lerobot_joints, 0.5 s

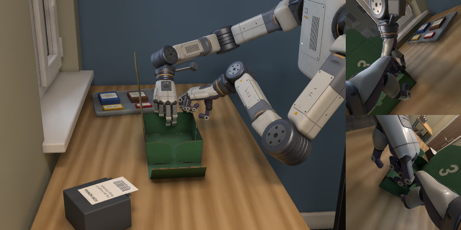R joints 57 39 -68 87 94 -63 -54, 538 -112 44, 2 0 -100, 0 100 0, 4, tips 16 37 121, 25 56 125, 6 56 124, -10 43 56, -22 42 51. L joints 35 11 -71 112 -7 -80 58, 465 -103 66, 27 -13 -96, -90 33 -29, 25, tips 17 -19 106, 16 -76 108, 7 -43 74, -10 -40 66, -21 -39 60. Torso joints 740. Base. Camera 620 1270 579, -6 -94 -35, -100 7 0
{"right_j1.pos": 57.1, "right_j2.pos": 38.8, "right_j3.pos": -68.3, "right_j4.pos": 86.8, "right_j5.pos": 93.7, "right_j6.pos": -63.3, "right_j7.pos": -54.4, "right_grip.pos": 4, "right_thumb_x.pos": 16.0, "right_thumb_y.pos": 37.5, "right_thumb_z.pos": 121.1, "right_index_x.pos": 25.0, "right_index_y.pos": 55.6, "right_index_z.pos": 124.7, "right_middle_x.pos": 6.3, "right_middle_y.pos": 56.4, "right_middle_z.pos": 123.7, "right_ring_x.pos": -9.8, "right_ring_y.pos": 43.4, "right_ring_z.pos": 55.5, "right_little_x.pos": -22.3, "right_little_y.pos": 41.6, "right_little_z.pos": 51.2, "left_j1.pos": 35.0, "left_j2.pos": 10.9, "left_j3.pos": -70.9, "left_j4.pos": 111.8, "left_j5.pos": -6.6, "left_j6.pos": -79.6, "left_j7.pos": 58.1, "left_grip.pos": 26, "left_thumb_x.pos": 16.6, "left_thumb_y.pos": -19.3, "left_thumb_z.pos": 106.3, "left_index_x.pos": 16.1, "left_index_y.pos": -75.5, "left_index_z.pos": 108.4, "left_middle_x.pos": 6.6, "left_middle_y.pos": -43.3, "left_middle_z.pos": 73.7, "left_ring_x.pos": -9.7, "left_ring_y.pos": -39.9, "left_ring_z.pos": 65.9, "left_little_x.pos": -21.3, "left_little_y.pos": -39.0, "left_little_z.pos": 59.8, "t1.pos": 739.9, "forward.pos": 0.0, "left.pos": 0.0, "turn_left.pos": 0.0}

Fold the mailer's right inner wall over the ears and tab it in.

{"right_j1.pos": 57.2, "right_j2.pos": 38.3, "right_j3.pos": -68.2, "right_j4.pos": 85.6, "right_j5.pos": 93.9, "right_j6.pos": -63.6, "right_j7.pos": -55.1, "right_grip.pos": 0, "right_thumb_x.pos": 18.8, "right_thumb_y.pos": 63.3, "right_thumb_z.pos": 109.0, "right_index_x.pos": 20.1, "right_index_y.pos": 40.5, "right_index_z.pos": 117.2, "right_middle_x.pos": 5.4, "right_middle_y.pos": 43.7, "right_middle_z.pos": 116.1, "right_ring_x.pos": -9.9, "right_ring_y.pos": 43.3, "right_ring_z.pos": 55.5, "right_little_x.pos": -21.8, "right_little_y.pos": 41.7, "right_little_z.pos": 51.6, "left_j1.pos": 35.2, "left_j2.pos": 10.8, "left_j3.pos": -70.6, "left_j4.pos": 110.5, "left_j5.pos": -6.0, "left_j6.pos": -78.8, "left_j7.pos": 57.9, "left_grip.pos": 27, "left_thumb_x.pos": 16.2, "left_thumb_y.pos": -19.5, "left_thumb_z.pos": 105.5, "left_index_x.pos": 16.3, "left_index_y.pos": -76.1, "left_index_z.pos": 108.9, "left_middle_x.pos": 6.6, "left_middle_y.pos": -43.7, "left_middle_z.pos": 73.5, "left_ring_x.pos": -9.8, "left_ring_y.pos": -40.6, "left_ring_z.pos": 65.3, "left_little_x.pos": -20.9, "left_little_y.pos": -39.2, "left_little_z.pos": 59.1, "t1.pos": 739.7, "forward.pos": 0.0, "left.pos": 0.1, "turn_left.pos": 0.0}
